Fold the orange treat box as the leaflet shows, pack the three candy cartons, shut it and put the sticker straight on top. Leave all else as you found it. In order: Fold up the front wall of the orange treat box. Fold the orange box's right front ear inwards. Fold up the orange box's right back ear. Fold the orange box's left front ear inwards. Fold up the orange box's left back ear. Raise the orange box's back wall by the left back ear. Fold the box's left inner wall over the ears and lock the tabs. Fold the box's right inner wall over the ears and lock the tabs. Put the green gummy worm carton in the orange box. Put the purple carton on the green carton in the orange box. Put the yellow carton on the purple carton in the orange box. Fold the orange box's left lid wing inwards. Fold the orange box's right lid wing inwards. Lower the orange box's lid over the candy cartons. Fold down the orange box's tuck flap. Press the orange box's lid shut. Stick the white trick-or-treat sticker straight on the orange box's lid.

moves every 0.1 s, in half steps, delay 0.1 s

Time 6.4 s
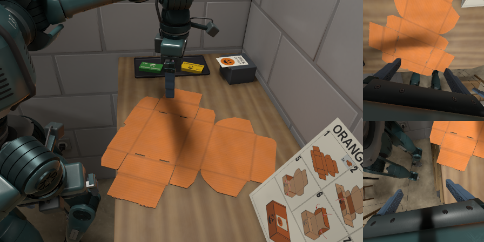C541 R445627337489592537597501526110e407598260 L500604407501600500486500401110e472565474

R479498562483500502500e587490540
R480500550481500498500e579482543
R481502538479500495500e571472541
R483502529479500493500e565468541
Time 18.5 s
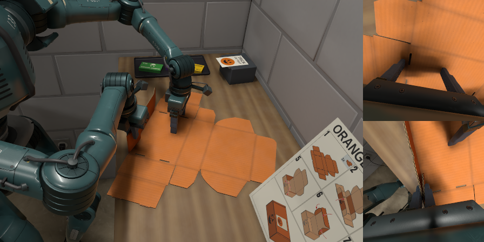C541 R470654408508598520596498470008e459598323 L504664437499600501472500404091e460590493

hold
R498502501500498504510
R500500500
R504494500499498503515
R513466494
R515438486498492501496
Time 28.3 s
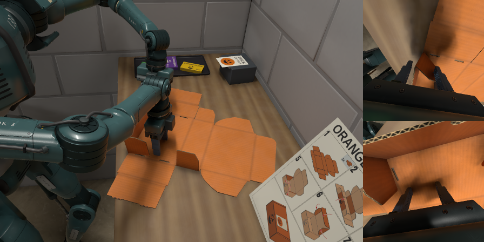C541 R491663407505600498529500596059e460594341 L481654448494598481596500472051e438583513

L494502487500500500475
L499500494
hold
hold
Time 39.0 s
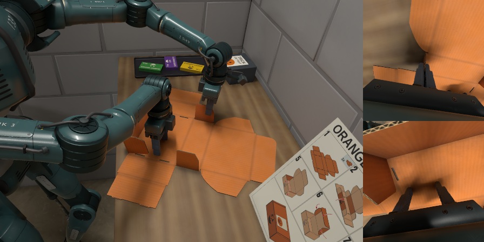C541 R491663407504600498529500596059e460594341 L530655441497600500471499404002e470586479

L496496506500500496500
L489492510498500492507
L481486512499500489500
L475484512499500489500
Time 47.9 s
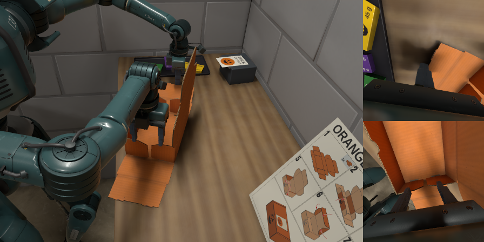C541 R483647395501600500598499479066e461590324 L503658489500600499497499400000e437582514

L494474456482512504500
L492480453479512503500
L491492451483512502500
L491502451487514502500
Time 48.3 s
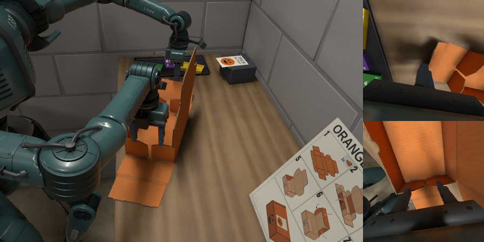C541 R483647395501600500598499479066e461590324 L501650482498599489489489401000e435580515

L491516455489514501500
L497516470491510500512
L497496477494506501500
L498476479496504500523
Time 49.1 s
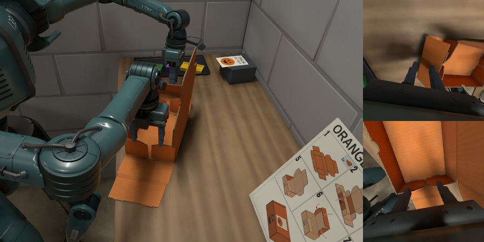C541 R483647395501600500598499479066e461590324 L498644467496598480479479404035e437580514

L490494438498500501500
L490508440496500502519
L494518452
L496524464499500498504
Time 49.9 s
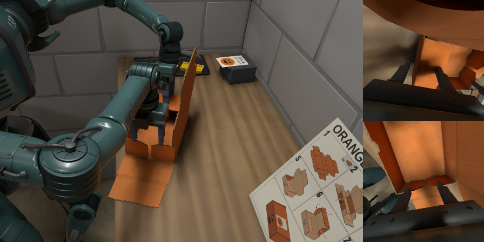C541 R483647395501600500598499479066e461590324 L495648447502598480479480404061e443582510

L521532494514496466500e502500499
L523532497512496465487e500502500
L528530502507498465500e497512499
L527526505504500467486
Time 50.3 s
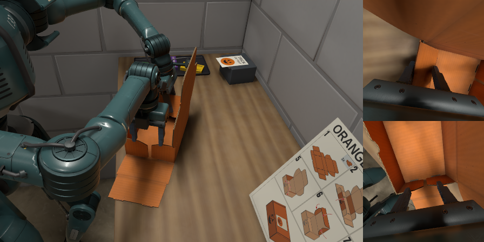C541 R483647395501600500598499479066e461590324 L499655445526596490479495402040e444583509

L526518507500500469500
L524510508496500473484
L519506511496498484500
L512502510
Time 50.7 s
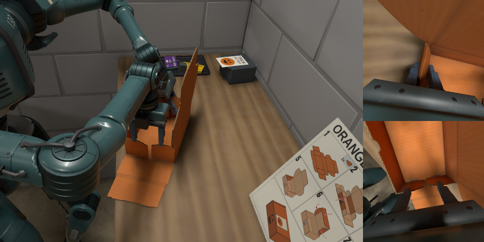C541 R483647395501600500598499479067e461590324 L503658446545589490478500402024e441586511

L511500508502500499495
hold
L510498506502498499500
hold
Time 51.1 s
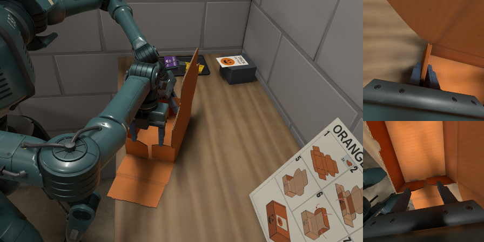C541 R483647395501600500598499479067e461590324 L504658447548587488478499403015e440586512

L508498507501498497493
L508500507501498497493
hold
L508498503502498499503
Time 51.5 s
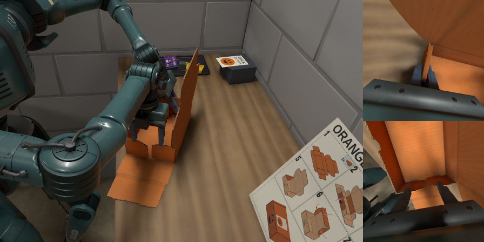C541 R483647395501600500598499479067e461590324 L504658447548587488478499403011e439586512

L508498503
hold
L507500505502496499497
L512496505502500499500
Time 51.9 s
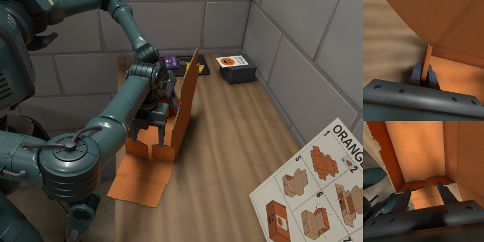C541 R483647395501600500598499479067e461590324 L504658447548587488478499403014e440586512

L522490505502504499500
L525490505502504499497
hold
L510504506
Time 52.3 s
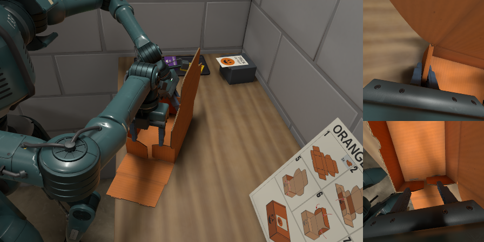C541 R483647395501600500598499479067e461590324 L507657447548587487475500403011e440585511

L510516506
L508526507
L507532505
L505542506
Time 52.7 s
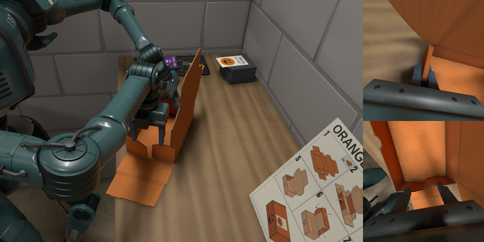C541 R483647395501600501598499479067e461590324 L507658447549586487475499403011e440586511

L504546507
L503542505
hold
hold
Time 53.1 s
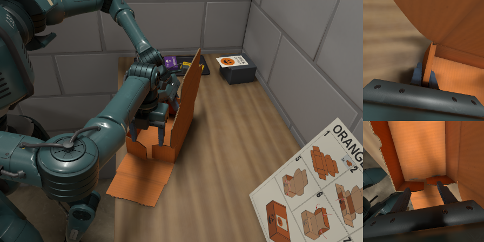C541 R483647395501600501598499479067e461590324 L507661447549586487475500403011e441587511

hold
R495490498499498503500 L501528506502500499496
R488464493499492503485 L500524504
R482462473500470500500
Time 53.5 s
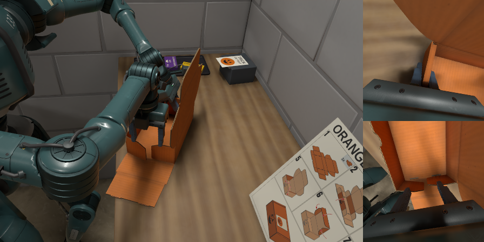C541 R482646395500600500598500480067e461589323 L507662447548587487475500403010e441587511

R478480451499448498474 L500522504499498498500
R478496437500438500500 L500522504499498498504
R479506435500434500478
R481516429500428500500
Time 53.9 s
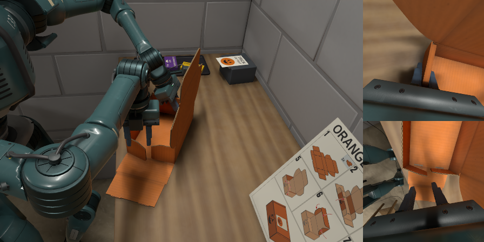C541 R477641385500600500599500513038e459586313 L507662447548587487475500403010e441587511

R485526425498422501483
R489536423498418501500
R492544421500414500485
R497550421500416500500
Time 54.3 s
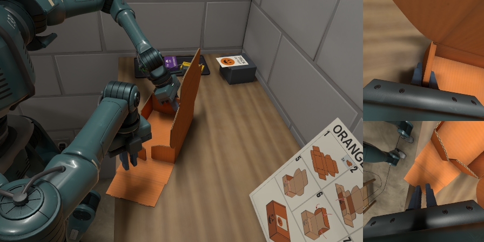C541 R473646369500600500575500566012e453587297 L507662447548587487475500403010e441587511

R499554429500424500500
R499558458498450501500
R502560486498476501500
R502550499
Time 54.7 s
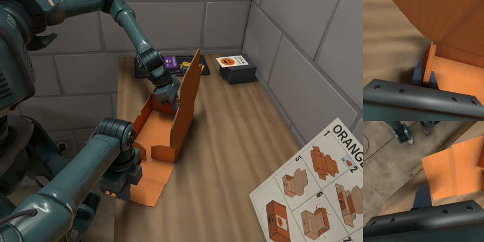C541 R472656355500600500534500594000e446590286 L507662447548587487475500403010e441587511

R502536504500498500500
R502520504
hold
hold
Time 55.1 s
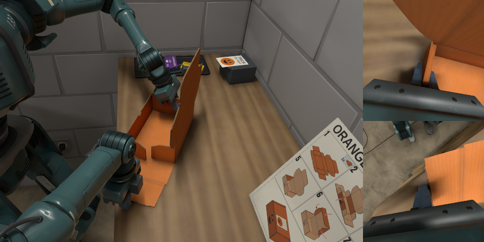C541 R472664354500600500528500596000e446593287 L507662447548587487475500403010e441587511

R507508510
R509506518 L502524504
R511506522
R509502518
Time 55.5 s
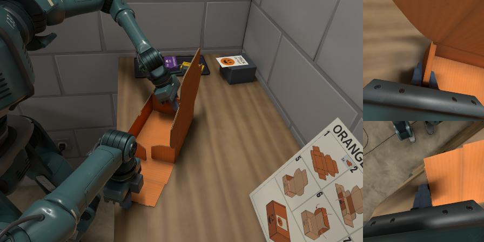C541 R472664355500600499528501596000e446594288 L507662447548587487475500403010e441587510

R507488514
R507472514
R507460519504500500500
R508460525508500498500
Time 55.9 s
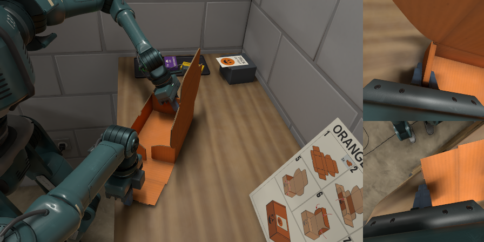C541 R473662356500600499528501596000e447592289 L507662447548587487475500403010e441587511

R511464530512500496500
R511468537514500497500
R514472542518498496500
R514478547520500495500
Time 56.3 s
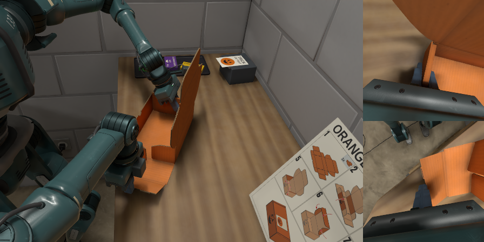C541 R474653360501600504528496596000e448590289 L507662447548587487475500403010e441587511

R515488548518500496500
R513496545513500498500
R511504535508500498500
R509510527506500499512
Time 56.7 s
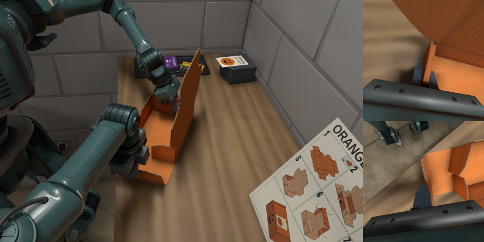C541 R476650369504599516527484595000e449590291 L507662447548587487475500403010e441587511

R508496521506500499500
R509476522504500498526
R511462532502500499500
R515458544502500499524
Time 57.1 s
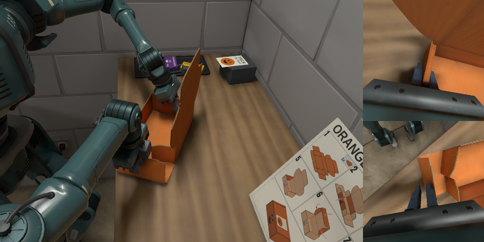C541 R477648374506598519527480594018e451591293 L507662447548587487475500403010e441587511

R518464554
R520478559500500500522
R520494564503500501500
R520508559504500500519
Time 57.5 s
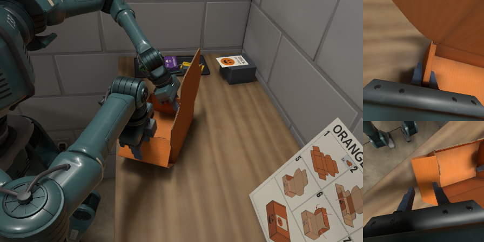C541 R481640385506598520527479594051e456587303 L507662447548587487475500403010e441587511

R517518547
R513524536499500498503
R515534526495502494500
R518540518488502488491
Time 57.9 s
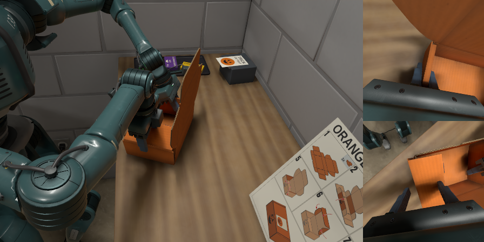C541 R484643395507597521527478594069e459589312 L507662447548587487475500403009e441587511

R521540510479504484500
R524536504475504481489
R525532497473504478500
R525532492474502475487
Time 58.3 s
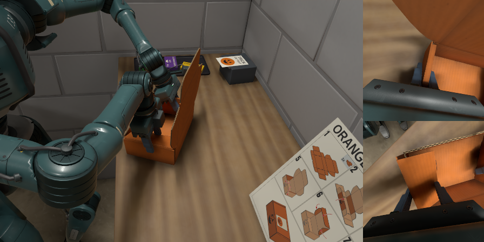C541 R488651398518598507527488595051e461589322 L507662447548587487475500403009e441587511

R525530488476502474500
R523526488481502471485
R522518485486500471500
R518512487492500475483
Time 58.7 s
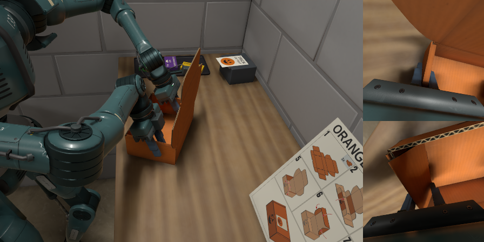C541 R492656396535593491528499596034e461588330 L507662447548587488475500403009e441587510

R513508487496500487500
R508504489
hold
R507504492
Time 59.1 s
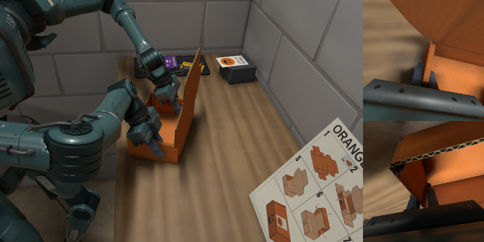C541 R494657393548587487526500596017e462587330 L507662447548587488476500403009e442587510

R507502492499502498496
hold
hold
R505502493498502501496
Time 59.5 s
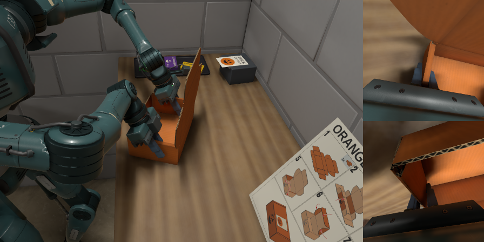C541 R494657393548587488526499596015e462587329 L507662447548587488476500403009e442587510

R505502493498502501509
R506502495
hold
hold
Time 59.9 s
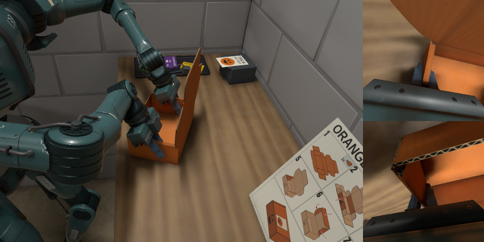C541 R494657393548587487527499596013e462587329 L507662447548587488477500403009e442587510

hold
hold
R516500492497498499497
R526498489497494499500
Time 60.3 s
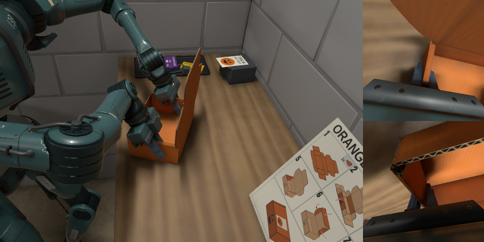C541 R494657393548587487527499596014e462587329 L507662447548587488477500403009e442587510

R524498490
R514502493
R508514494
R508526494
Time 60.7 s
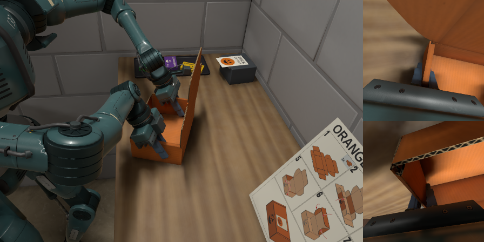C541 R496656392548587489524500597013e462587328 L508662447548587490479500402009e442588510

R507534496
R504540496
R503542496
R501546497
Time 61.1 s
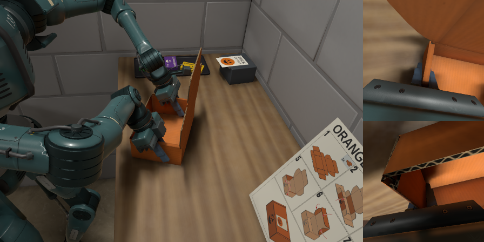C541 R497660392550586488524499597013e461589329 L508662447548587490478501402009e442588510

R503544496
R503542496498500501500
hold
hold
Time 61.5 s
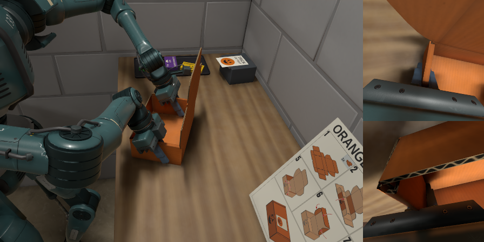C541 R497661392548587489524499597014e461589329 L508662447548587490478501402009e443588510

R513520494499496498496 L501522502499506498506
R521504492498492496500 L504520503
R522496491496492497500
R517492494 L503520501
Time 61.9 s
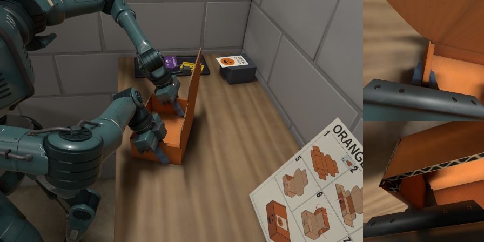C541 R497661392547588490522499598012e461589328 L508662447548587490479501402009e443588510

R509498496498500496497
R507498496
hold
hold
hold
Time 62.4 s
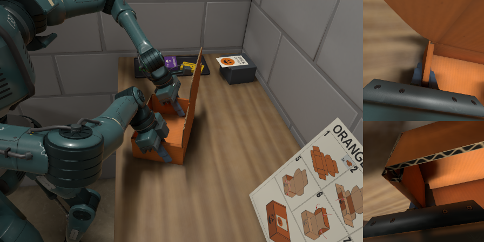C541 R499660391548587490520501598009e461588328 L508662447548587490478501402010e443588510

R512502496501498497500
R514506497
R513512498501498497500
R510518497 L502520499496508497500
R510528497
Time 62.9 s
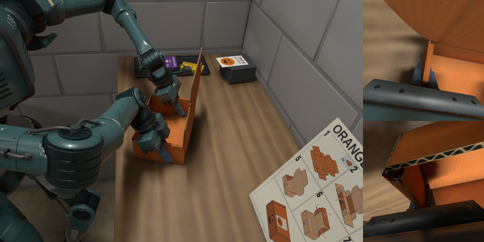C541 R499660391548587491519500598009e461588328 L508662447548587491479501402010e443588510

R510536497
R510540497
R508544498
R508544498
